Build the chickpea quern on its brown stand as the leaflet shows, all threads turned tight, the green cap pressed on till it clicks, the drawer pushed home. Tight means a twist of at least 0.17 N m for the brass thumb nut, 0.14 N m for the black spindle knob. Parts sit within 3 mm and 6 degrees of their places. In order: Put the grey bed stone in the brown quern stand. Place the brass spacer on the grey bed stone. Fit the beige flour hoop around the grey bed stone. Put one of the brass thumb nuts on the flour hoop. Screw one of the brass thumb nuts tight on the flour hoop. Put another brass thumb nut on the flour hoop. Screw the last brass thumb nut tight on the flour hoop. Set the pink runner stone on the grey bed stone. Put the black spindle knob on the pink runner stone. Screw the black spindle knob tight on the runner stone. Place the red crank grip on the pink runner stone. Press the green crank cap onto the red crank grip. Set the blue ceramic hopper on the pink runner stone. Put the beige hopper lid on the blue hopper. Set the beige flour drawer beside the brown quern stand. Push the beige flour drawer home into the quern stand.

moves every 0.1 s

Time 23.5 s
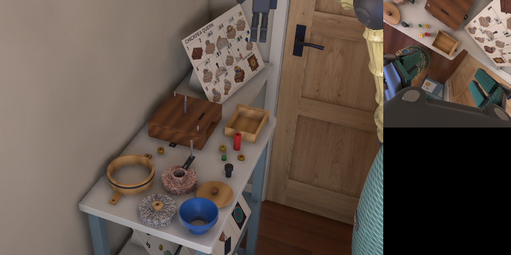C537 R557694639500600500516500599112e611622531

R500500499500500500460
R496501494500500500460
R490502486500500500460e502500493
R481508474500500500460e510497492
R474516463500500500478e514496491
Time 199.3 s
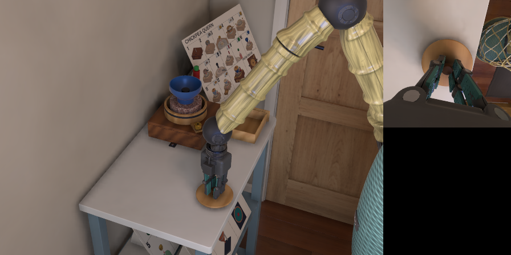C537 R519782544500600500580500440020e594629546

R500489501e507496505
R499477505e516491508
R496465517e522488513
R493458529e524488519
R490456538e523489524
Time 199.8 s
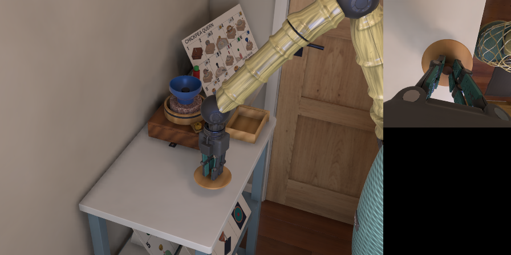C537 R517766553499600499580500441020e602624551

R489457544e520492526
R488459547e516495526
R487462549e513498525
R486464551e509500525
R486465552e506501525
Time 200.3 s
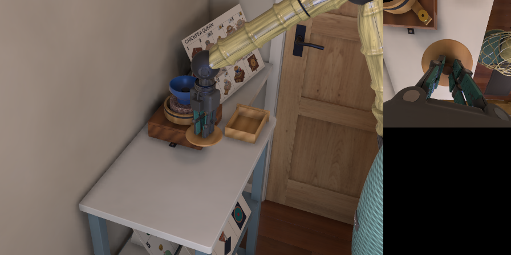C537 R510745579500600499580500441020e611622567

R486467552e504502525
R486469552e501505525
R485471554e499507525
R485473555e496508526
R485476556e493510527
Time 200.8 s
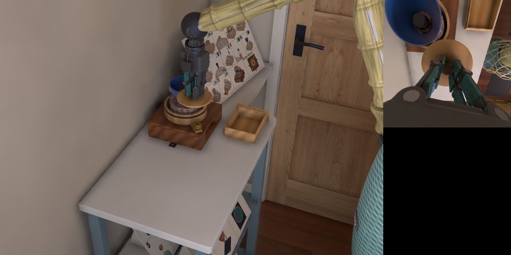C537 R503730606500600499580500441020e612624581

R485481557e490512527
R485489556e487516527
R486499552e484517526
R490512537e486515520
R494520520e489510512
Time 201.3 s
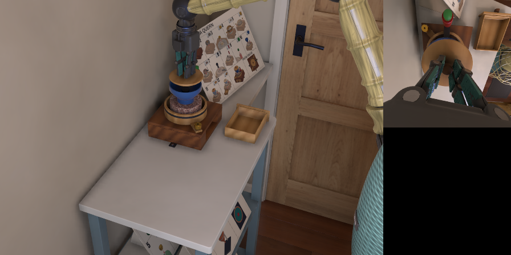C537 R496728635500600499580499440020e605633596

R498514506e494505504
Re498501501
R501499498
hold
hold
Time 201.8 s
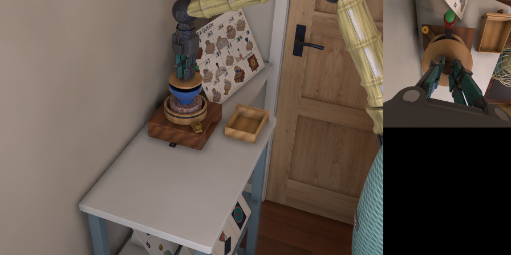C537 R496731636500600500580500440020e604634597

hold
R500504499
R500509500499500501500
R500512500
R500510500
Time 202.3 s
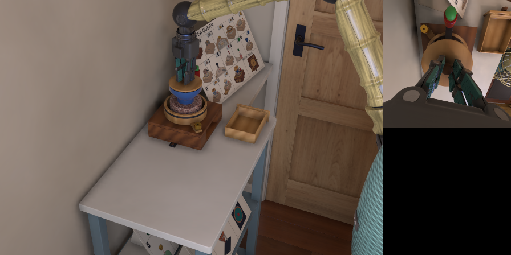C537 R496735636499600499580500440020e603635598

R500505500
hold
hold
R500502500500500500515
hold
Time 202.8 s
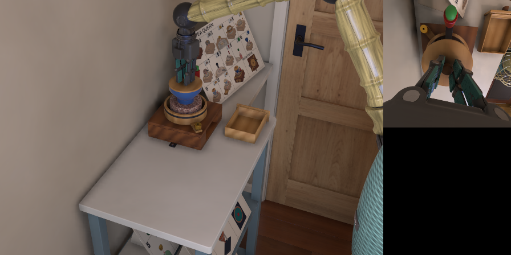C537 R496736636499600499580500440028e603635598

hold
hold
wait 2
R500487499
R501477499500498500493
R509477499500489500500e516495507
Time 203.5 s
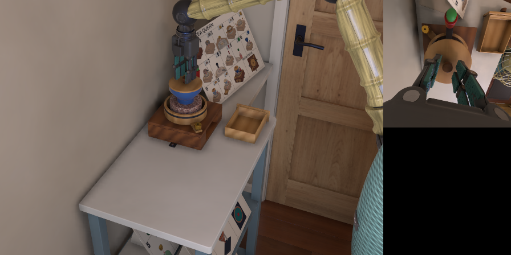C537 R496731636499600499581500441035e604634597

R518485500500478500500e525496517
R526495502500467500500e532498526
R532502501500459499500e538501533
R534506500500455499500e540505536
R535508500500454500500e541509537
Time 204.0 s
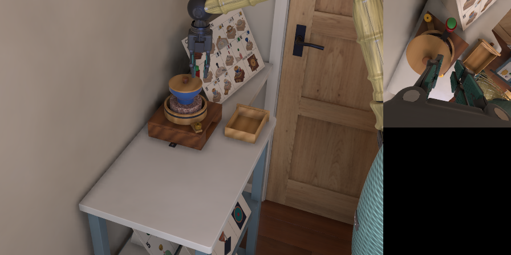C537 R510729636500600499600501501028e622633612

R535511500500454500500e540512538
R534512500500455499500e538516538
R532512500500457499500e535519536
R530513500500459499500e534523537
R523510499500469499500e529535546
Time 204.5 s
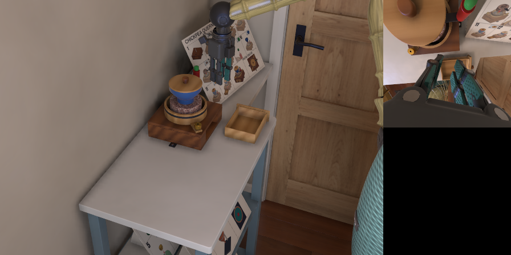C537 R526735636500600499572501569028e643643632

R514506500500482500500e522547552
R508505502500489500500e514542542
R506504501500491499500e508528525
R507502498500491499500e506522518
R507502497500491500500e507523518
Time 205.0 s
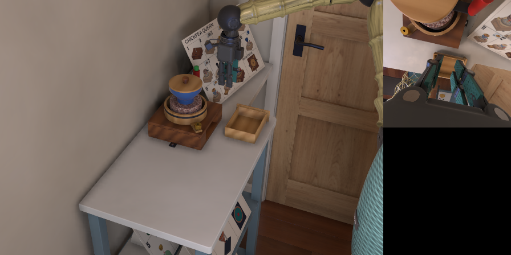C537 R534738637500600499545501589028e651661651

R507503498500491500500e507523517
R507504501500491500500e506521515
R507504501500491500500e506520514
R509504499500488500500e507525516
R516508498500478500500e512542525
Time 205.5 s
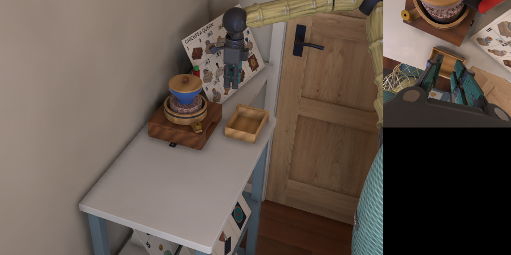C537 R537740637500600499530501595028e656674660

R524514500500469499500e516558531
R528518502500464499500e517567530
R529520500500461500500e517571526
R531521499500459500500e517574522
R532523499500458499500e516573517
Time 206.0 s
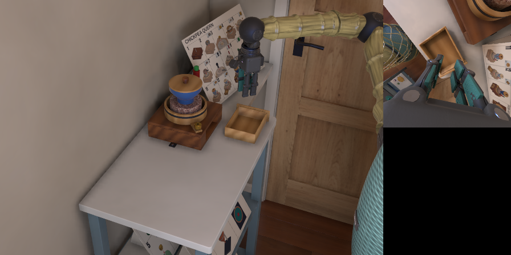C537 R553750637499600499461500592028e665710675

R531527499501458499500e514575512
R530534499501459499500
R529539500500462499500
R521537499500472499500e514552498
R512532499500483499500e513525497
